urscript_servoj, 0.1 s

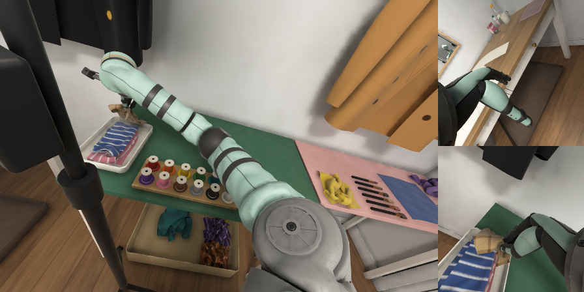R joints 72 51 -24 78 63 -122 129, 714 -374 142, 26 5 -96, 40 -92 6, 0, tips 13 24 104, 17 36 103, 4 34 103. L joints 90 63 -55 95 88 -98 90, 666 221 168, 0 0 -100, -99 -16 0, 81, tips 13 10 103, 18 -89 104, 3 -89 105. Torso joints 110. Base. Head -55 30. Camera 215 -74 496, 31 -71 -63, -78 -57 26
servoj([1.2605, 0.8832, -0.4211, 1.3642, 1.0982, -2.1207, 2.2515]) # right
rq_move(255) # right
set_thumb([0.013, 0.024, 0.104]) # right
set_index([0.017, 0.036, 0.103]) # right
set_middle([0.004, 0.034, 0.103]) # right
servoj([1.5787, 1.1061, -0.9646, 1.6609, 1.5332, -1.7043, 1.5779]) # left
rq_move(0) # left
set_thumb([0.013, 0.010, 0.103]) # left
set_index([0.018, -0.089, 0.104]) # left
set_middle([0.003, -0.089, 0.105]) # left
set_torso([0.110])
set_base([0.000, 0.000, 0.0000])
set_head([-0.9609, 0.5225])

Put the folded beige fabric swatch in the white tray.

servoj([1.2366, 0.8711, -0.4158, 1.4046, 1.1216, -2.1450, 2.2684]) # right
set_thumb([0.016, 0.053, 0.092]) # right
set_index([0.015, 0.020, 0.093]) # right
set_middle([0.004, 0.029, 0.100]) # right
set_base([0.000, 0.000, 0.0002])
